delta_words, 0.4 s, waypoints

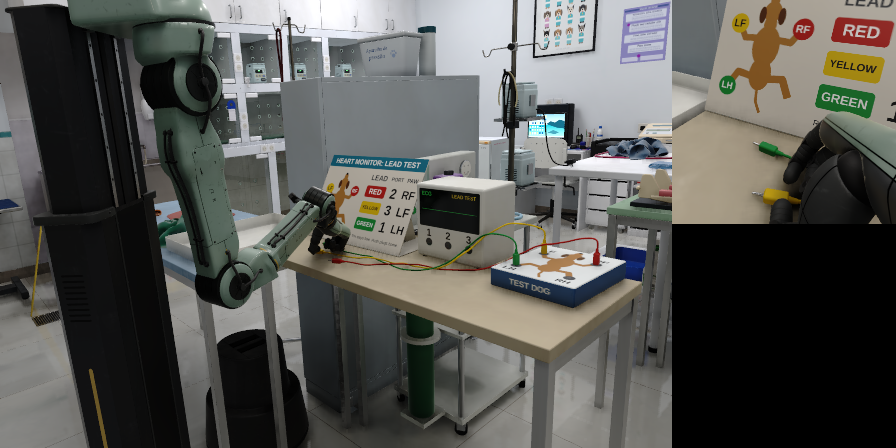R -69 426 1421, -36 86 37, 70 -1 72, 9, tips 22 36 128, 23 77 130, 8 52 89, -13 48 79. Base. Camera 436, -1 24 97, 100 6 0

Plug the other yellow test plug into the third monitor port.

R down 10 tipaway 0 close 7t500504500i501493500m500500500r500500500 B500500499
